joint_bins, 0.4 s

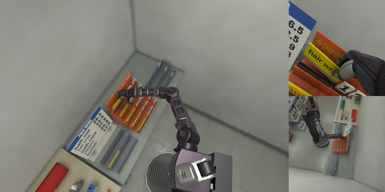R joints 45 66 -59 77 55 -33 39, 568 -432 303, 18 8 -98, 95 -27 15, 1, tips 13 32 104, 20 46 105, 6 45 105, -9 35 47, -18 35 43. Torso joints 874. Base. Camera 240 72 1483, 11 -43 -90, -97 -24 -1

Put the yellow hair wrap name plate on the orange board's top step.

128 124 127 121 129 131 124 0 128 128 128 128 128 128 128 128 128 128 128 128 128 128 128 128 128 128 128
